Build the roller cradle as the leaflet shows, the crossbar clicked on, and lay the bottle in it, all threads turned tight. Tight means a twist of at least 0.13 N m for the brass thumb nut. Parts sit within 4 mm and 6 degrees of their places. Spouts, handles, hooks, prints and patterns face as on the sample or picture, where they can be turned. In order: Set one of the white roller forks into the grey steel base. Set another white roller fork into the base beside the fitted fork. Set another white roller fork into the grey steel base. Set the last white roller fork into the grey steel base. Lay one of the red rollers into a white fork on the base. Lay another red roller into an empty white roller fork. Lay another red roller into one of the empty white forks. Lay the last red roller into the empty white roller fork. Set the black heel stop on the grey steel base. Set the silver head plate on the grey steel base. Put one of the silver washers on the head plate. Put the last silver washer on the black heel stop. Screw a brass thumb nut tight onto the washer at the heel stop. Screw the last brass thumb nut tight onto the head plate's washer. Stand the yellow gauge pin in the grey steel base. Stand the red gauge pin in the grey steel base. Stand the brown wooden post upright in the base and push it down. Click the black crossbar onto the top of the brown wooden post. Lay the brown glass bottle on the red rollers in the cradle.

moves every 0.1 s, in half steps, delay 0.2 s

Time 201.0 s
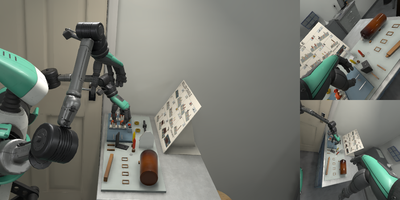C521 R468584494500600499549501587096t515488623i521606624m504606625r487607622l472604602e446604427 L477664593498600500403498524023t515472624i524435625m506434625r490459565l479461560e381630638

L501526482t500501500i500499500m500499500r500500501l501500500
L499518498
Lt500502501m500499501
hold
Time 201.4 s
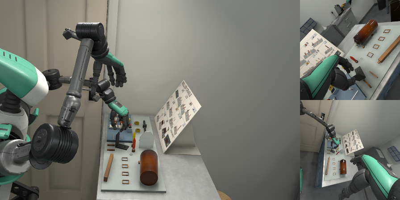C521 R468584495500600499549501587096t515488623i521606624m504606625r487607622l472604602e446604427 L477668587500600499404500528020t515471624i524436625m506435625r490460566l479461559e383631637

hold
hold
hold
L502508501
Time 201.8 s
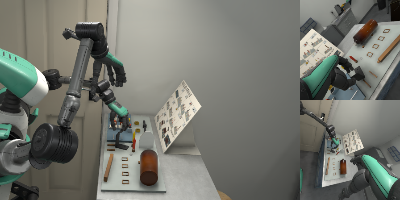C521 R468584494500600499549501587096t515488623i521606624m504606625r487607622l472604602e446604427 L477668587500600499404500528022t515472625i524435625m506435626r490460566l479461559e382631638

L502518501
L500530500
L500534500
L500530500
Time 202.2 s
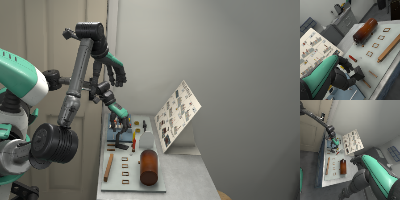C521 R468584494500600499549501587096t515488623i521606624m504606625r487607622l472604602e446604427 L478672587500600499404500528022t515472625i524435625m506435626r490460566l479461559e382632638

L500520500
L498510501
hold
hold
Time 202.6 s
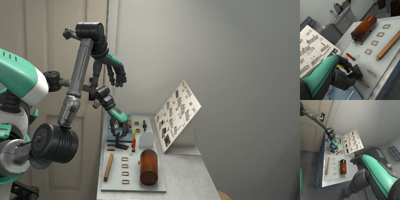C521 R468584494500600499549501587096t515488623i521606624m504606625r487607622l472604602e446604427 L478676587500600499404500528022t515472625i524435625m506435626r490460566l479461559e382634638

hold
Lt500494500i500504501m500506500
hold
Lt500494500i500505500m500506500
